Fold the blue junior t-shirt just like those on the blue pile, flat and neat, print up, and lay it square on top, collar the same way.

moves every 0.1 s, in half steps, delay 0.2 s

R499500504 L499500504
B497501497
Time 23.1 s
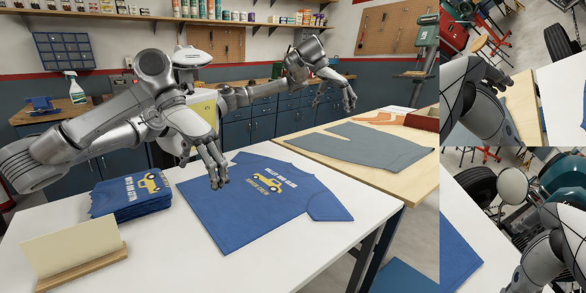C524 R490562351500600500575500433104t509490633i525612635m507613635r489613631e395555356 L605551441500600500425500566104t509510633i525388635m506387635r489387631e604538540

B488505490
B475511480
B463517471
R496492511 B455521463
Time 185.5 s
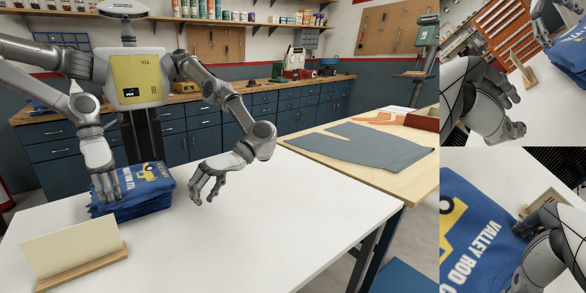C524 R417590383489598519549522416104t509490633i525612635m506613636r489614631e335484392 L488591365463591480580542543029t515472634i525427635m507427635r489426631e498537462

R501486504
R503476504m501500499
R507466505
R516464510m500500499
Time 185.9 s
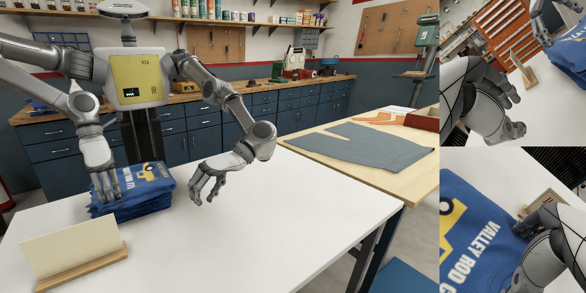C524 R417589383489597520549522416104t509490633i525612635m506613636r489614631e335484392 L488591365463591480580542543029t515472634i525427635m507427635r489426631e498537462

R522466515
R531472520
R537482521
R537490521e548490497
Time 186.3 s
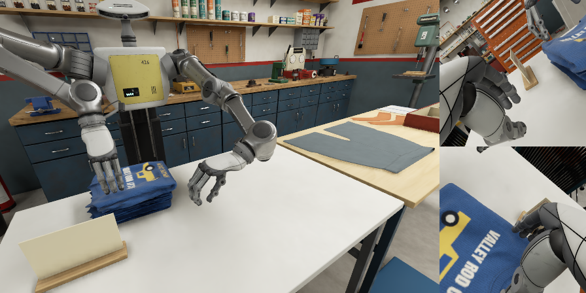C524 R421581385489597520549522416104t509490633i525612635m507613635r489614631e336479393 L488591365463591480580542543029t515472634i525427635m507427635r489426631e498537462

R535496519e546494497
R526500514e534506495
R518502512e526506496
R509502507500500500500e518504497
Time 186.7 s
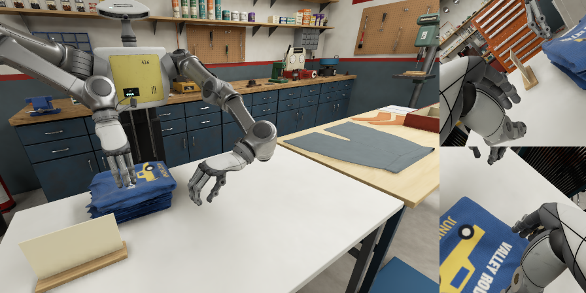C524 R429580389489597520549523416104t509490633i525612635m507613635r489614631e344477393 L488591365463591480580542543029t515472634i525427635m507427635r489426631e498537462

Re508506497
hold
hold
hold
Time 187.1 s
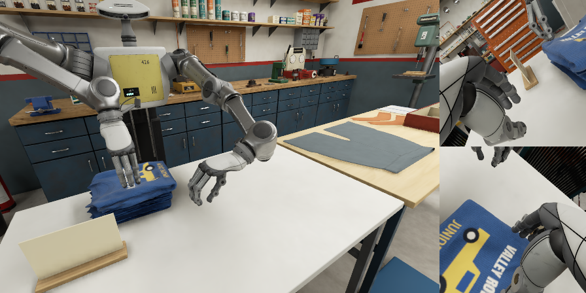C524 R430581389489597520549523416104t509490633i525612635m507613635r489614631e347478392 L488591365463591480580542543029t515472634i525427635m507427635r489426631e498536462

hold
R503508504
R505516503
R504522501
R502524502
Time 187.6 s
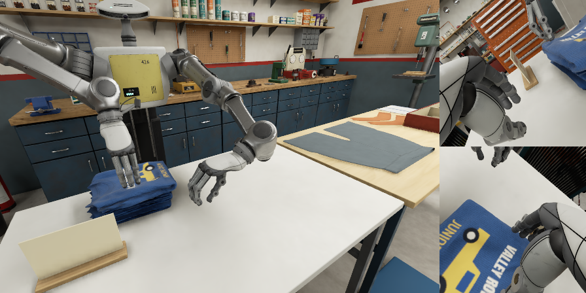C524 R430581389489597520549523416104t509490633i525612635m507613635r489614631e347478392 L488591366463591480580542543029t515472634i525427635m507427635r489426631e498536462

R501524504
R501520504
R500518502
R500514502
